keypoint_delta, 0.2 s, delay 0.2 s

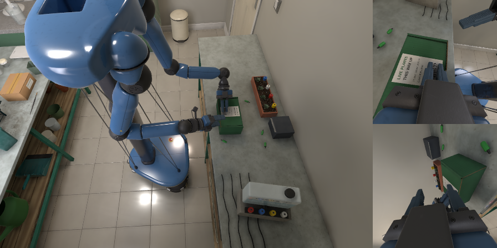R 151 973 609, 88 32 35, -34 94 -1, 60. L 199 1050 734, 3 61 -79, -100 3 -1, 13. Base. Camera 1161, -3 85 52, 100 4 0

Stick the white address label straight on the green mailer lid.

R501501500500499500500499500 L499485503499500500499501500 B500500500
